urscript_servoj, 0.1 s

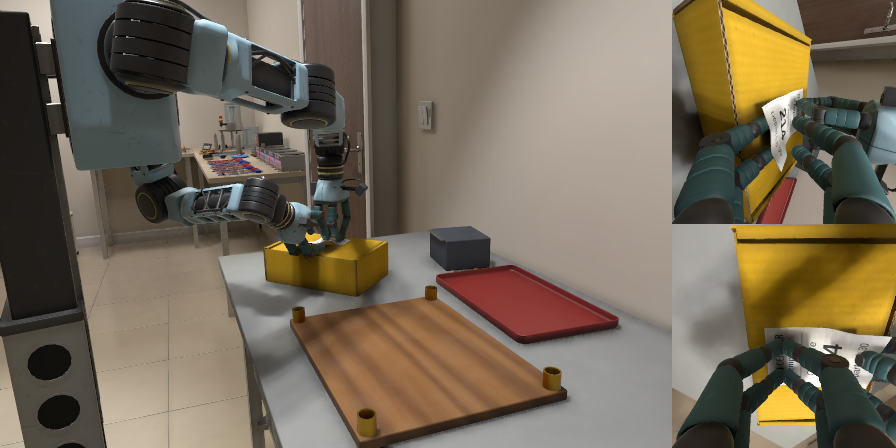R joints 77 -16 -106 45 90 -73 -150, 479 107 94, 0 0 -100, -84 -54 0, 0, tips 18 -6 130, 19 4 130, -19 4 130, -19 -6 130. L joints 10 6 -65 102 -46 -103 -93, 412 62 107, 71 45 -55, 46 30 84, 20, tips 19 16 131, 19 -20 131, -19 -16 131, -19 16 131. Torso joints 783. Base. Camera -42 -915 401, 45 86 -24, 88 -47 -4
servoj([1.3456, -0.2725, -1.8494, 0.7840, 1.5656, -1.2655, -2.6206]) # right
rq_move(255) # right
set_thumb([0.018, -0.006, 0.130]) # right
set_index([0.019, 0.004, 0.130]) # right
set_middle([-0.019, 0.004, 0.130]) # right
set_ring([-0.019, -0.006, 0.130]) # right
servoj([0.1760, 0.1104, -1.1400, 1.7726, -0.8071, -1.8010, -1.6235]) # left
rq_move(210) # left
set_thumb([0.019, 0.016, 0.131]) # left
set_index([0.019, -0.020, 0.131]) # left
set_middle([-0.019, -0.016, 0.131]) # left
set_ring([-0.019, 0.016, 0.131]) # left
set_torso([0.783])
set_base([0.000, 0.000, 0.0000])

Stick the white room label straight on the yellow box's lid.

servoj([1.3360, -0.2788, -1.8518, 0.7662, 1.5655, -1.2622, -2.6302]) # right
set_thumb([0.019, 0.005, 0.125]) # right
set_index([0.019, -0.013, 0.121]) # right
set_middle([-0.019, -0.013, 0.121]) # right
set_ring([-0.019, 0.010, 0.122]) # right
servoj([0.1560, 0.0931, -1.1458, 1.7836, -0.8358, -1.8167, -1.6353]) # left
rq_move(213) # left
set_index([0.019, -0.018, 0.131]) # left
set_middle([-0.019, -0.017, 0.131]) # left
set_ring([-0.019, 0.017, 0.131]) # left
set_torso([0.782])
set_base([0.000, 0.000, -0.0001])
